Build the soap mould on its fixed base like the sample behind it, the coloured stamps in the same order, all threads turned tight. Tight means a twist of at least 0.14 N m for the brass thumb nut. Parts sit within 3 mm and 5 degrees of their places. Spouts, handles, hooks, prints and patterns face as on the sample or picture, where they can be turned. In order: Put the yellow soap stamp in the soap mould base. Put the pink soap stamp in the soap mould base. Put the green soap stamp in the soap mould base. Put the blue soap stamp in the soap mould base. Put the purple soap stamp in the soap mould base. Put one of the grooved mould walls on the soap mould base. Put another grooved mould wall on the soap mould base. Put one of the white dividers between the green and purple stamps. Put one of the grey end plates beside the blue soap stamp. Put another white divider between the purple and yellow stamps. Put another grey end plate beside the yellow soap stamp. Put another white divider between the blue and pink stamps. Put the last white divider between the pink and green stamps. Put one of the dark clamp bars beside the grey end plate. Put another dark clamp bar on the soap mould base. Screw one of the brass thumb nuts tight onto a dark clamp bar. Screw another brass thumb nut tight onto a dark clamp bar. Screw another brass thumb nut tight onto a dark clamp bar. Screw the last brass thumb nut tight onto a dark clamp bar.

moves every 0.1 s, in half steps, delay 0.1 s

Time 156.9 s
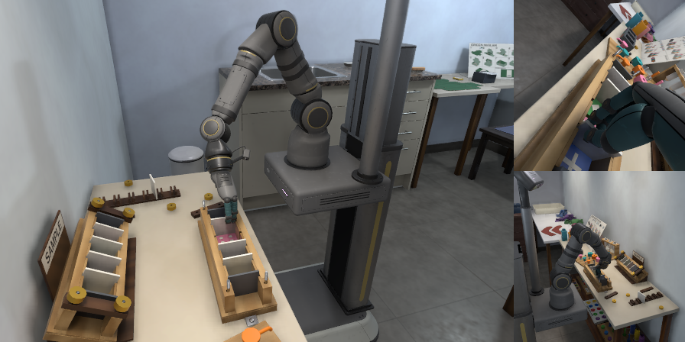C527 R488618419500600497524497403000t513533604i520544606m505545605e517516486

hold
Rt501510496i499495498m500496498
R497498501t499500500i500499500m500499500
Rt500499500i500501500m500501500
Rt500499500i500502500m500502500
Rt500499500i500503500m500503500
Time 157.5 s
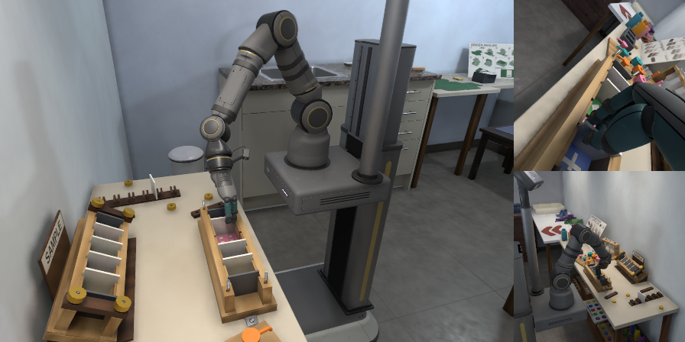C527 R488618419500600497524497403003t513530605i520546606m505546605e517516486

Rt500498500i500503500m500503500
Rt500494500i499508500m500506500
Rt500495500i500506499
hold
Rt500499500i500502500
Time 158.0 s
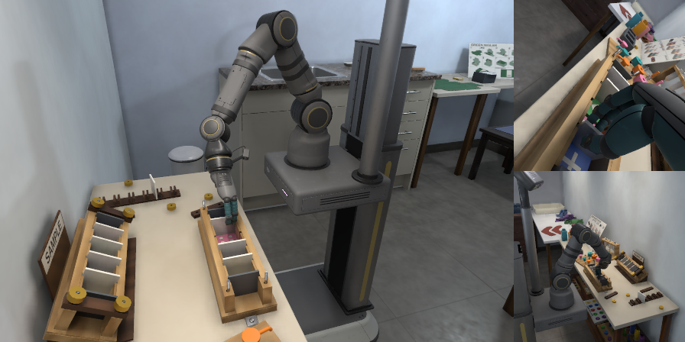C527 R488618419500600497524497403014t512525604i520553605m505553605e517516486

hold
R500500500
R499488502t500498500i500501500m500502500
R499470502
R481452517500510500500
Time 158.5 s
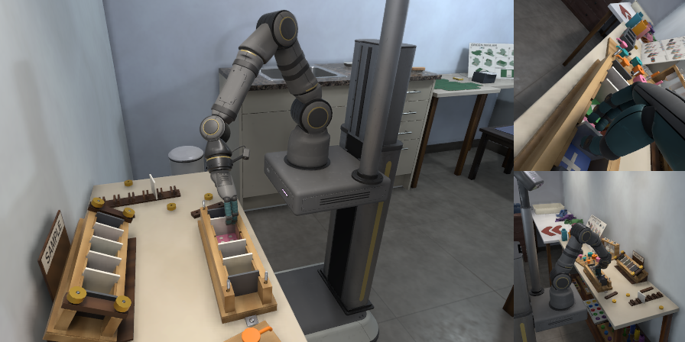C527 R488616419500600497524497403017t513524604i520554605m505554605e518515486

R454444541500528500500
R426450567501544498500
R407460584501556498500
R398474591503562499500
R393482594503564499500
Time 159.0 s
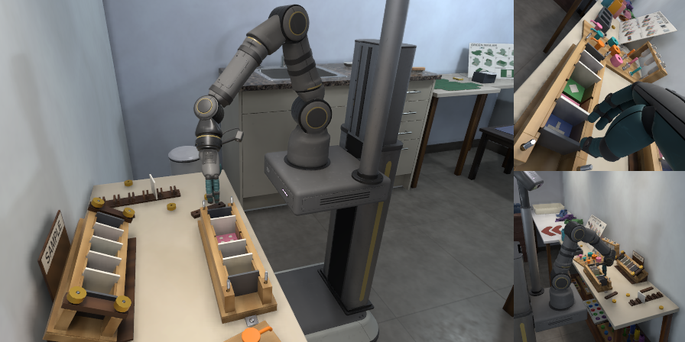C527 R474607432500600497494497400019t512523604i520555605m505555605e525512491

R392490596503564499500
R390494595502564501500
R392500596502566501500
R392504596502566501500
R392508596502566501500
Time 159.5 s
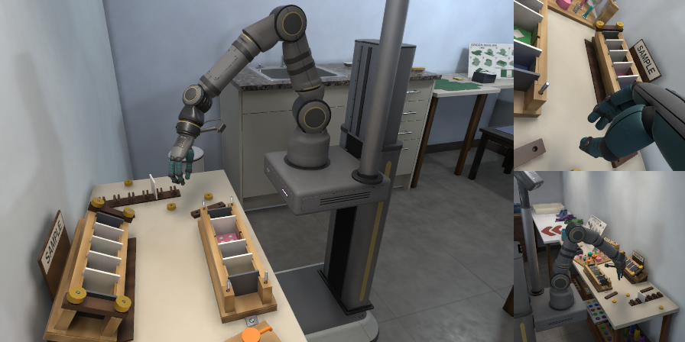C527 R452606451500600499449499414019t512523604i520555605m505555605e522512494

R392512596502564501500
R395518593502562501500
R399526588500560500500
R415534574502550501500
R438538555502538501500
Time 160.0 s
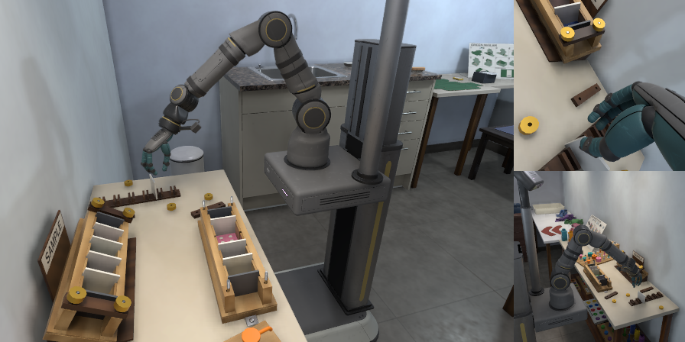C527 R430610470500600499417500444019t512523604i520555605m505555605e513517495

R463532532502522501500
R484520516
R494508504499504502500
hold
R500500500
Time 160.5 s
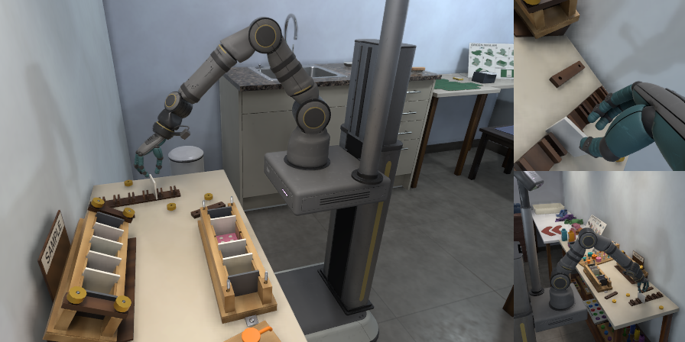C527 R426614474500600500412500452019t512523604i520555605m505555605e509519495

hold
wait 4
R501500498
hold
hold
R500518500501500498500t500505500i500495500m500496500
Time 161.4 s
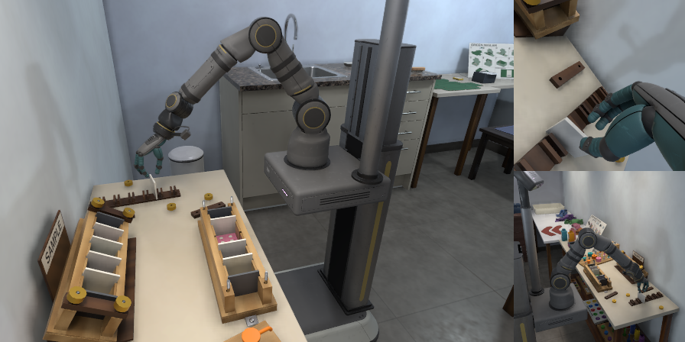C527 R426614474500600500412499452019t512523604i520555605m505555605e509519495

R500534500
R500542500t500505500i500494500m500496500
R500534500t500505500i500494500m500496500
R500522500t500505500i500494500m500496500
Ri500494500m500496500
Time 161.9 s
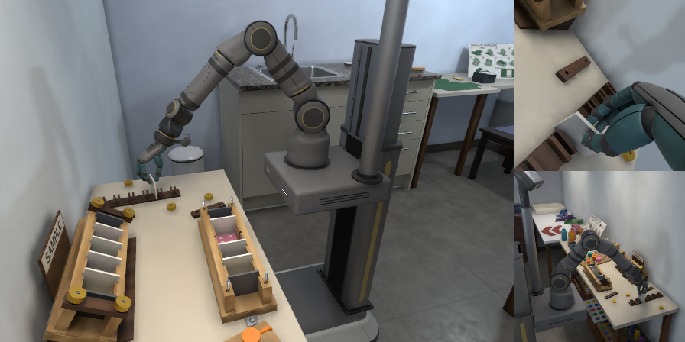C527 R426621474500600500412500452005t513530605i520547606m505549605e505522497

Rt500505500i500495499m500495500
Rt500500499i499499499m500495500
Rt500500499i499499499m500495500
Rt501506498i499496499m500499499
Rt501515496i498492498m499497498
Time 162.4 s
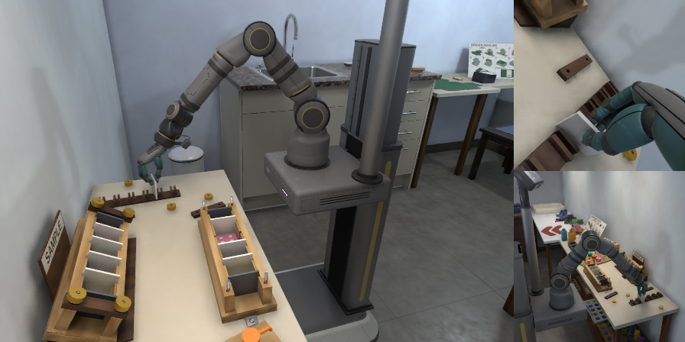C527 R426621474500600500412500452002t513530605i520545606m506544605e505522497

Rt502523492i497489496m499495496
R500490500t502522491i497488495m499492495
R503472499500502500500m499491495
R514452486500510500500i497487495
R533434465500524500500i496488495
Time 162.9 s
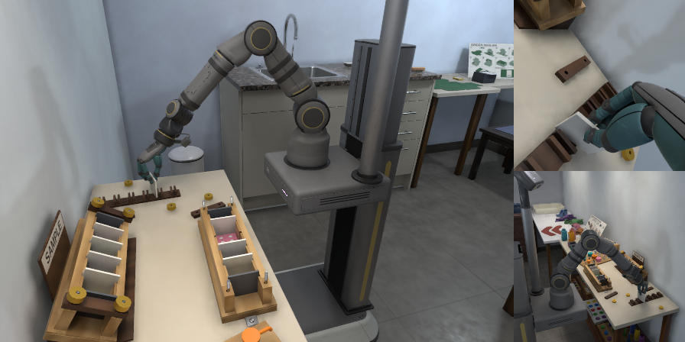C527 R426618473500600500411500454000t512533605i521544606m504545605e508520495

R545432450501538498500
R552442444498542499500
R552454444498544499500
R549462445498542499500e575484437
R550468441498544499500e575492437
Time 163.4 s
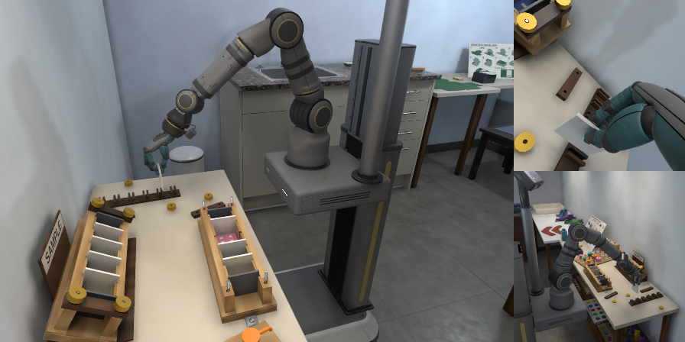C527 R437606463501600499402501480000t512533605i520543606m504545605e524514481

R550472441498544499500e573498439
R555474439498548499500e576506435
R563470429498554499500
R574468416500564500500
R584466407500570500500
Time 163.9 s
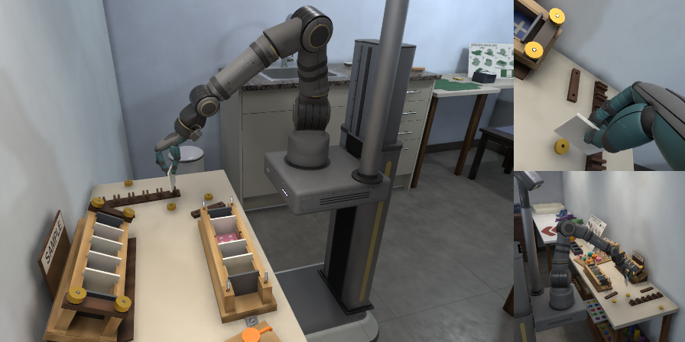C527 R449601449502600498401502516000t512533605i520543606m504545605e540515467

R588470402500574500500
R590476400498576499500
R590482400497576497500
R592488401498574495500
R592492401498574495500
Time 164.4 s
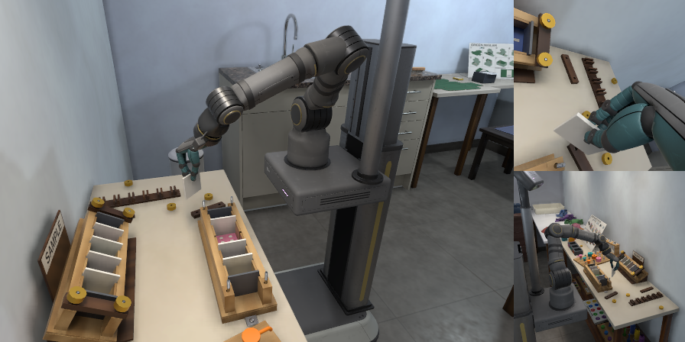C527 R468596429500600496423503564000t512533605i520543606m504545605e556527452

R592500401498574495500
R590508402498574493500
R579530413498566493500
R564548431498554493500
R541560457499534496500
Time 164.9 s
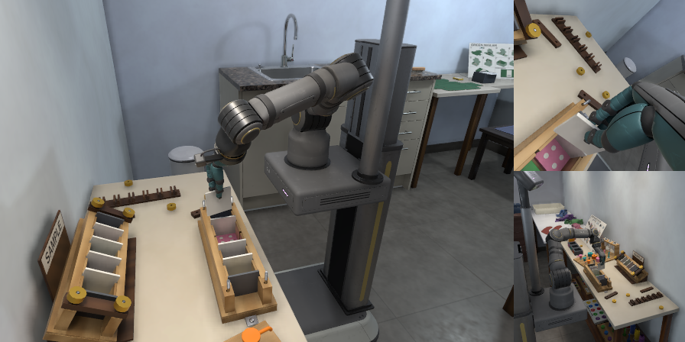C527 R485598410500600495463504593000t512533605i520543606m504545605e555540441

R520556479
R505538493499506497500
hold
hold
hold
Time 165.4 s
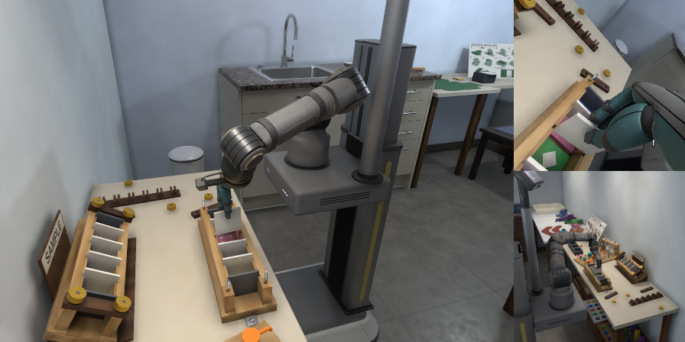C527 R488606407501600495470505595000t512533605i520543606m504545605e554544439

R499500502
hold
R499500502502506501500
R500500500509518505500
R498502499513524507500
R498504499
R497506501
